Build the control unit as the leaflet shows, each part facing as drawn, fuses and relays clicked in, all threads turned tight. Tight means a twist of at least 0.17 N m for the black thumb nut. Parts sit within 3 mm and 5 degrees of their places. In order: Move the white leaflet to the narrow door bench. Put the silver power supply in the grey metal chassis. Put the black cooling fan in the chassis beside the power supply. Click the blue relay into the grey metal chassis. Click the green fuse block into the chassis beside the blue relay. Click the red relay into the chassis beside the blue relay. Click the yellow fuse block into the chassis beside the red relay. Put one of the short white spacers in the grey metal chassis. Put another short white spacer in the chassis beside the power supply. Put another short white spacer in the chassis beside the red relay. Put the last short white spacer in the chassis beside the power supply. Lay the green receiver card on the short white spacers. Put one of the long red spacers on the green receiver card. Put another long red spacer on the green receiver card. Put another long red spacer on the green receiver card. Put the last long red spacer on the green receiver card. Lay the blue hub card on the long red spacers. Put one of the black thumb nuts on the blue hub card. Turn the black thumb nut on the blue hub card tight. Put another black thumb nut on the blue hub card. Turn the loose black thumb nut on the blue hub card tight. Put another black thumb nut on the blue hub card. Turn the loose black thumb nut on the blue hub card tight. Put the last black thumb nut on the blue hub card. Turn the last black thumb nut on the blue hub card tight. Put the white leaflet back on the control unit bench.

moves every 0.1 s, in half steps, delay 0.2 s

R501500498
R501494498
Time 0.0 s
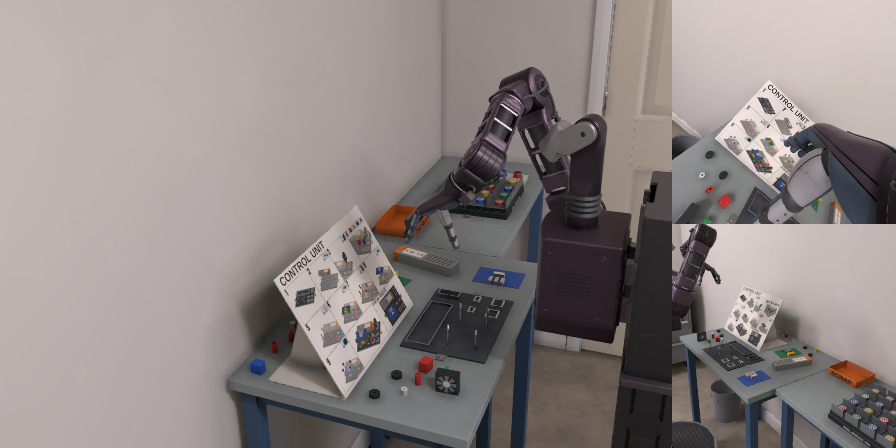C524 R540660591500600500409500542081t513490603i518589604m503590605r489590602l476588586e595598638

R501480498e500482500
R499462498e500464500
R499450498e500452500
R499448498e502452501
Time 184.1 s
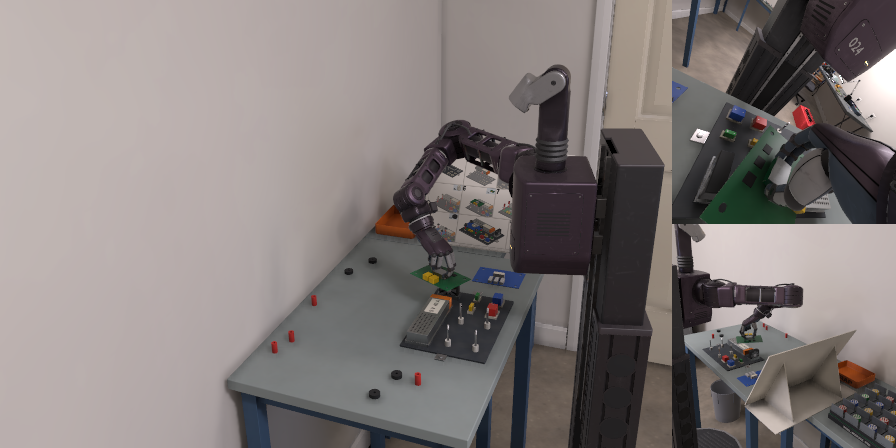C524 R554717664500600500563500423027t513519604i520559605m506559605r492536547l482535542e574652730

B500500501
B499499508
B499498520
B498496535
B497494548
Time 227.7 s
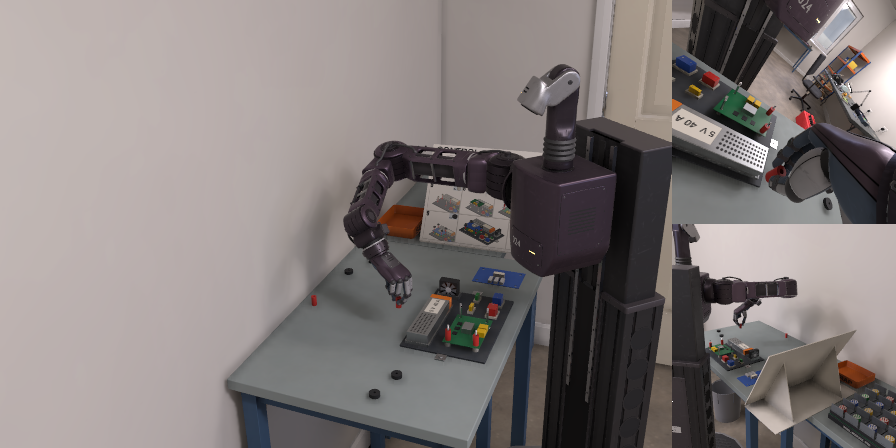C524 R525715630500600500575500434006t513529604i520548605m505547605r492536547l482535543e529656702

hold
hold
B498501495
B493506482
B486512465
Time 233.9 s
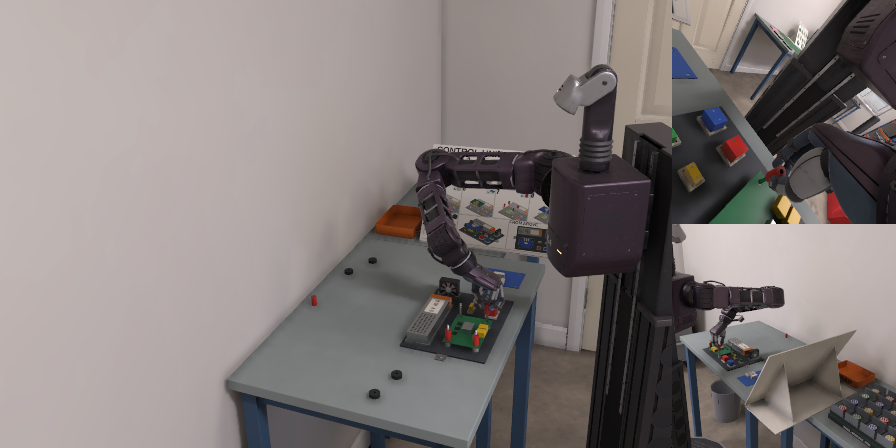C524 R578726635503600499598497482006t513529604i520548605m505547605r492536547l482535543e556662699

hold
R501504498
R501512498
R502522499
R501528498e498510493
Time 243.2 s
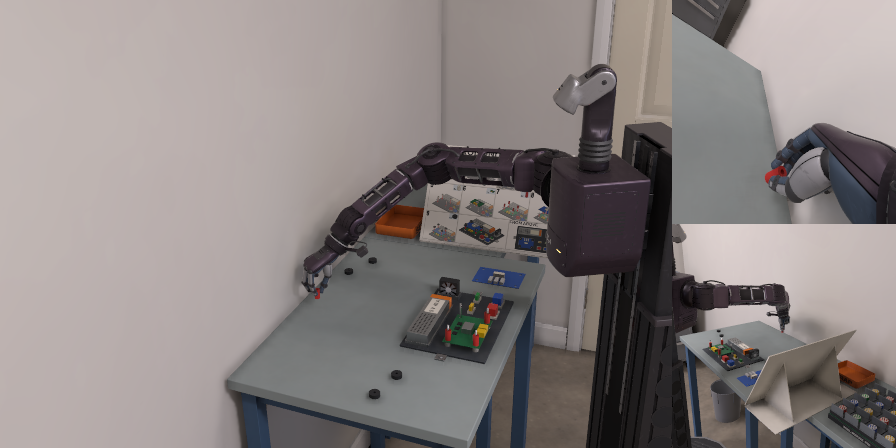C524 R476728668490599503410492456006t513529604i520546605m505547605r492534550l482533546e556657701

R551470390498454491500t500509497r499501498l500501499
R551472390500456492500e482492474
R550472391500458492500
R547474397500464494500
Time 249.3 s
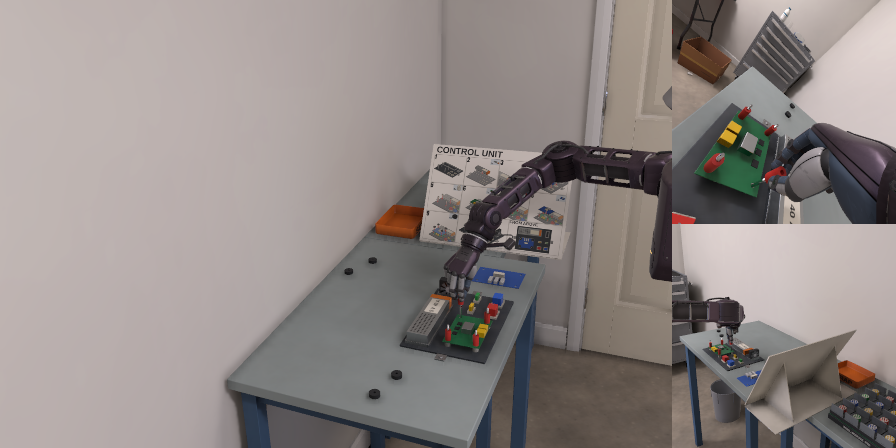C524 R564723643490599498435491424006t513528605i520546605m505547605r491536547l482535542e635659695

hold
hold
hold
R501502498
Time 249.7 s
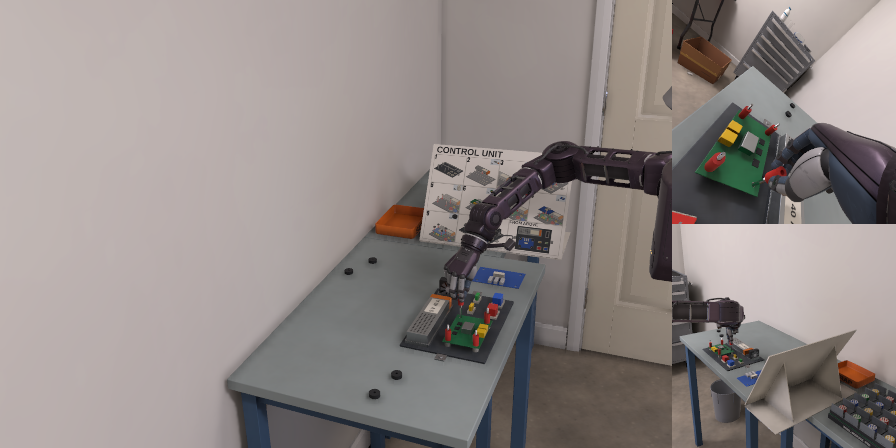C524 R564723643490599498435491424006t513528605i520546605m505547605r491536547l482535542e635659695

R503506497
R503510497
R501512496
R501510498
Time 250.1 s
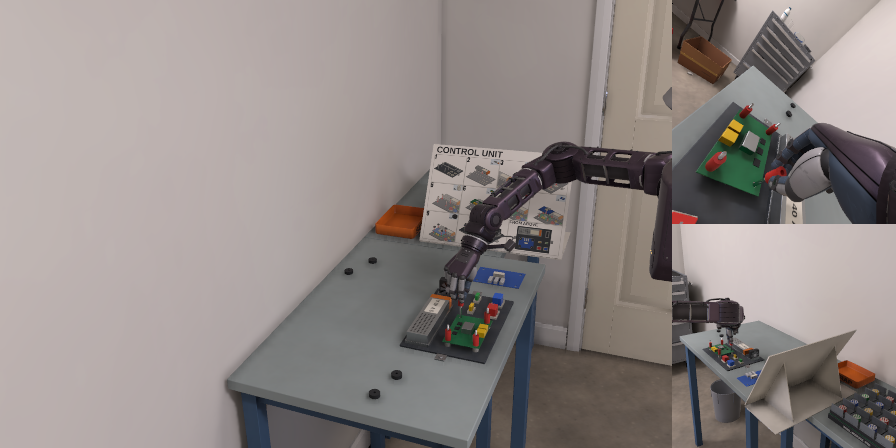C524 R564724643490599498435491424006t513528605i520546605m505547605r491536547l482535542e635660695

R501508498
hold
hold
hold
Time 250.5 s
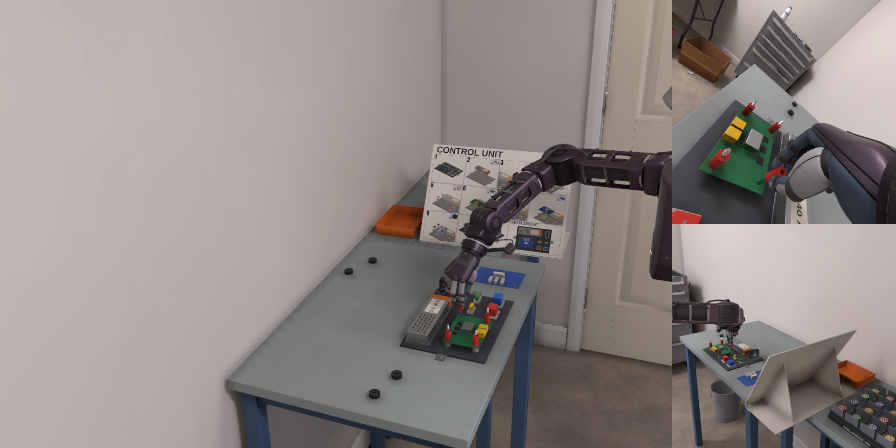C524 R564726643490599498435491424006t513528605i520546605m505547605r491536547l482535542e635661695

R501504496
R501512496
R501522496e495508495
R501528498
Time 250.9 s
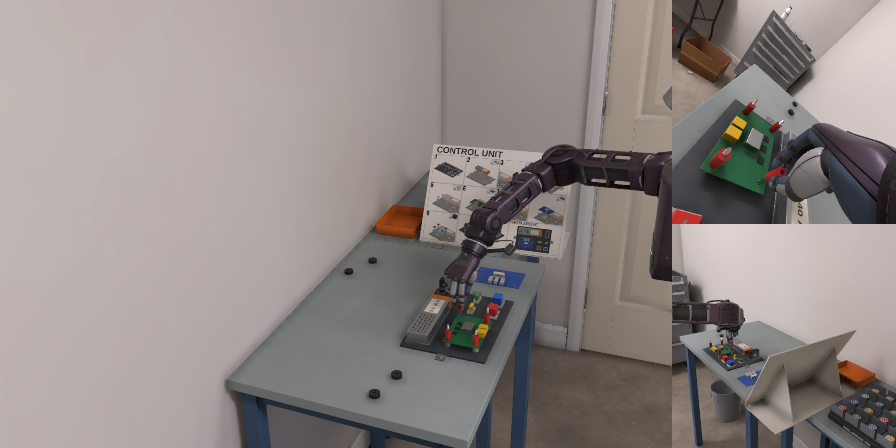C524 R564727643490599498435491424006t513528605i520546605m505547605r491536547l482535542e635662695

R501524498
R501518498t499509497i499495498m500497499
hold
hold
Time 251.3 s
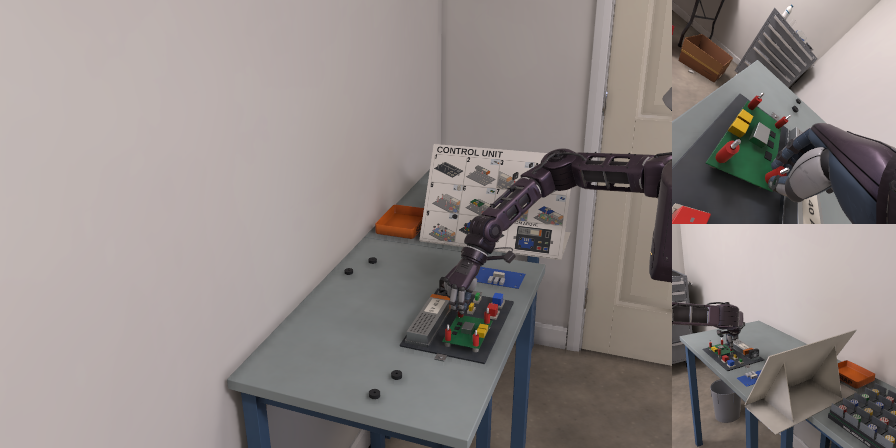C524 R564731643490599498435491424006t513528605i520546605m505547605r491536547l482535542e635664694

hold
Rt500505499i499498499m500498499
Rt501500500i500501500m500499500
Rt500498500i500502500m500502500
Rt500496500i500504500m500504500
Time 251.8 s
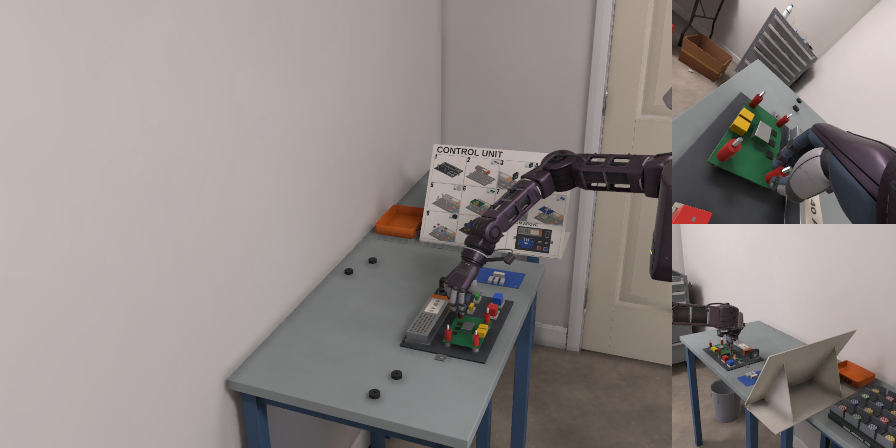C524 R564732643490599498435491424006t512528604i520546605m505548605r491536547l482535542e635665694

Rt500491500i501511500m500511500r500500501l500500501
Ri500511500m500510500r500498505l501497503
Rt501497500i500507500m500506500r500499504l500499503
Rr500498504l501499505
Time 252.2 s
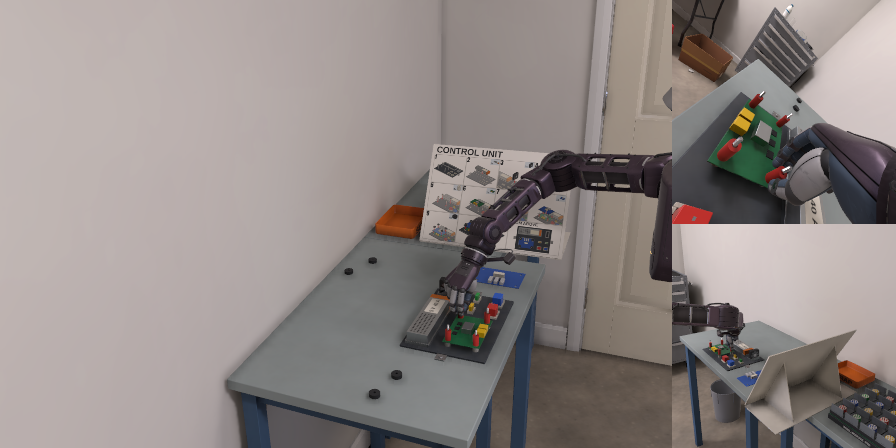C524 R564732643490599498435491424016t512524605i520552605m505553606r491536547l482535543e635665694

Rr500500504
Rr500500504l500499503
hold
Rl500500501
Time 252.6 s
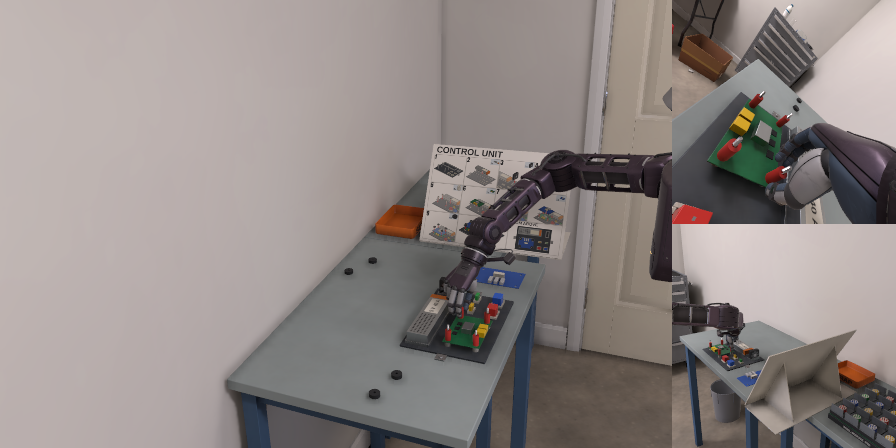C524 R564732643490599498435491424026t513520605i520559605m505559606r492534552l482533548e635665694

R501490498
R501472498
R506450508
R517432528502496499500
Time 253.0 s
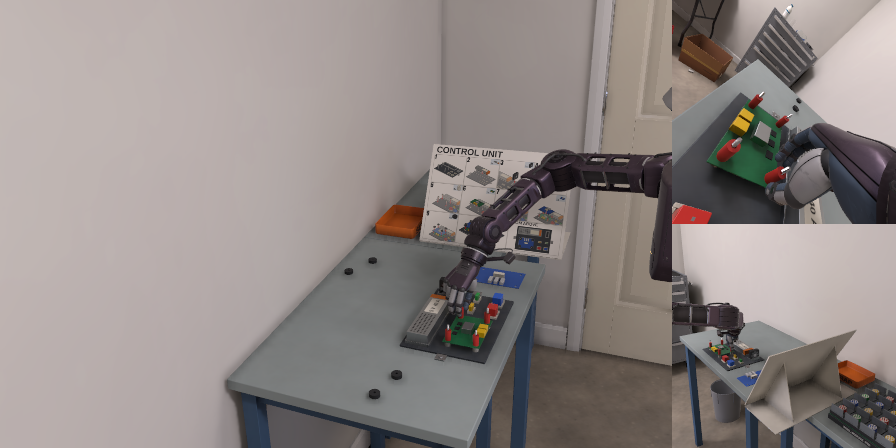C524 R564731643490599498435491424026t513520605i520559605m505559606r492534555l482533549e635665694

R537440554503492497500e544466543
R553462581504488495500e564484553
R564488598502486492500e573502553
R568502606503484490500e574512547
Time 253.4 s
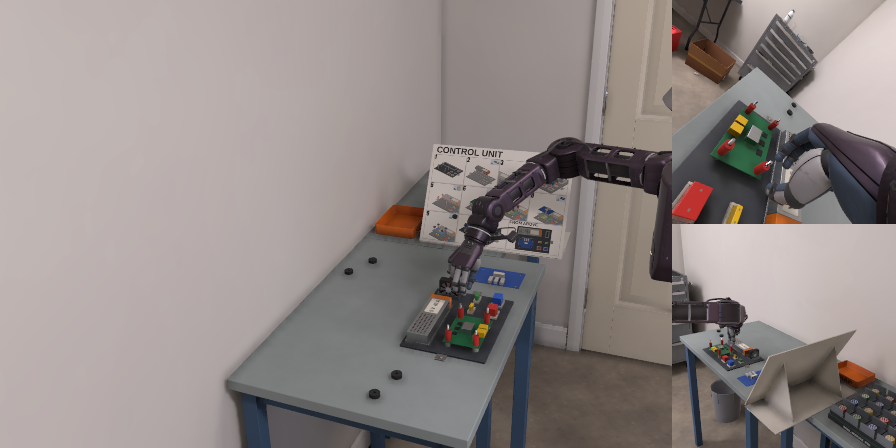C524 R569720650491600499438493422025t513520605i520559605m505559606r492534555l482533550e639658699

R568508606505484491500e570512540
R567510603506484491500e566510533
R566514601506484493500e559508527
R564516598504484493500
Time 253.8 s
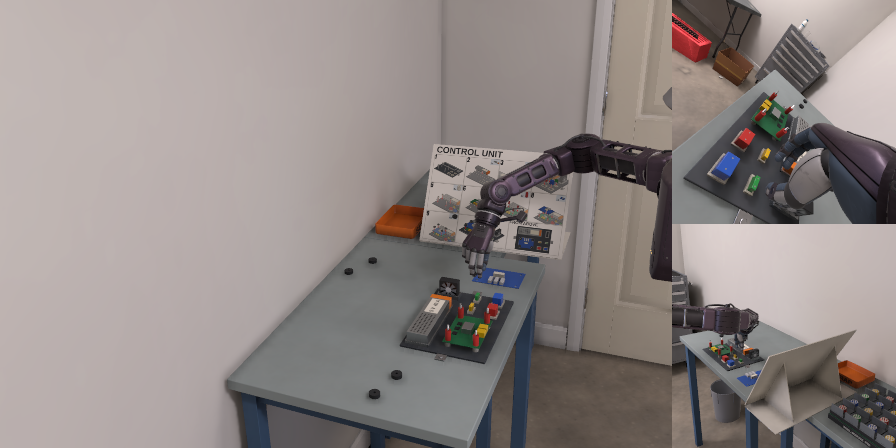C524 R582720671496600500446498416025t513520605i520559605m505559606r492534555l482533550e653659709

R557522586504486493500
R547526571504490495500
R532530548503494497500
R517530528503496497500
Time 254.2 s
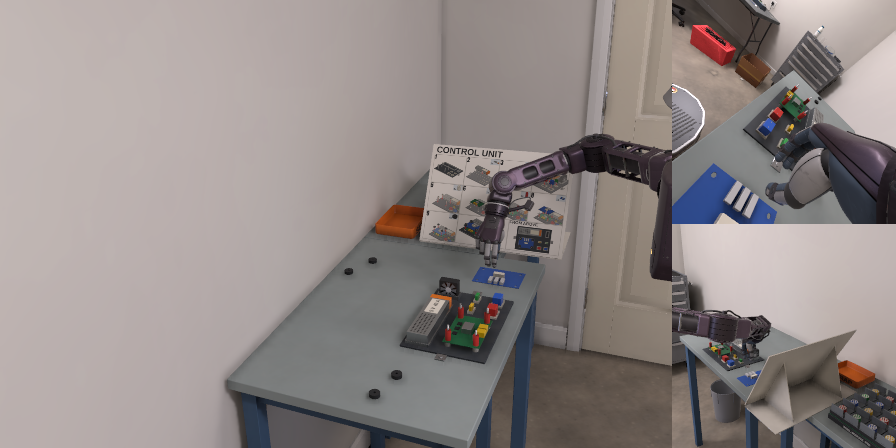C524 R594724690500600503455503411025t513520605i520559605m505559606r492534555l482533550e664661713

R508524510
hold
hold
hold
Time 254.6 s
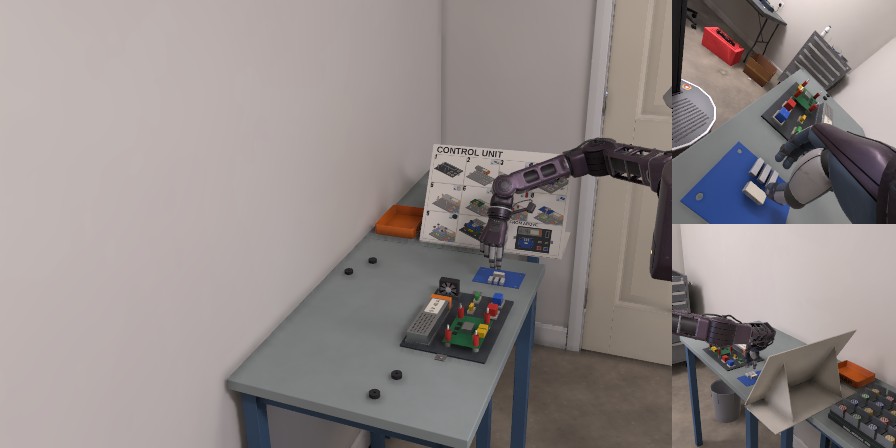C524 R597729696502600504457504410025t513520605i520559605m505559606r492534555l482533550e666664713

Rt500494500i500505500m500505500
Rt500482500i500517500m500517500
Ri500517500m500517500
hold
hold
